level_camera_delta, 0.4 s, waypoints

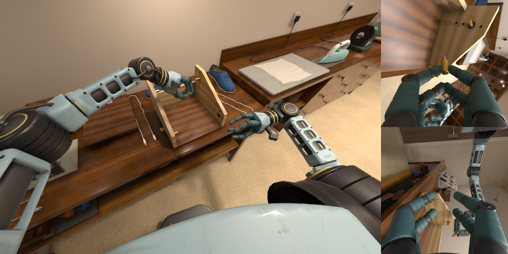R 170 404 291, -95 14 -26, -14 -99 -3, 32, tips 18 -24 131, 19 24 131, -19 24 131, -19 -23 131. L -9 357 472, 66 65 37, 38 -72 58, 6, tips 18 12 131, 19 -11 129, -19 -5 128, -19 4 128. Base. Camera 591, 0 80 60, 100 0 0

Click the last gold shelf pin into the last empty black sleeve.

R500500500500500500501t500500499i500501500m500499500r500500500 L520534494552545524494t500470482i500544456m500537467r500464467 B500500500
